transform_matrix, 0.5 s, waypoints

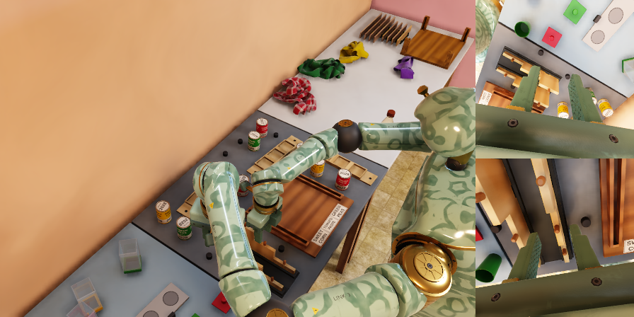R 494 123 116, -1 0 -100, -5 -100 0, 38. L 505 328 302, 0 0 -100, 96 27 0, 38. Base. Camera 161 803 1142, 38 -61 -70, -84 -54 2
right matrix: 0.999 -0.051 -0.010 0.494 -0.051 -0.999 0.002 0.123 -0.010 -0.001 -1.000 0.116; gripper: 0.038
left matrix: -0.267 0.964 -0.004 0.505 0.964 0.267 -0.001 0.328 0.000 -0.004 -1.000 0.302; gripper: 0.038
base: 0.000 0.000 0.000

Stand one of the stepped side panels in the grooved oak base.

right matrix: 0.999 -0.048 -0.003 0.495 -0.048 -0.999 0.000 0.121 -0.003 0.000 -1.000 0.048
left matrix: -0.267 0.964 -0.003 0.505 0.964 0.267 -0.001 0.327 0.000 -0.004 -1.000 0.302
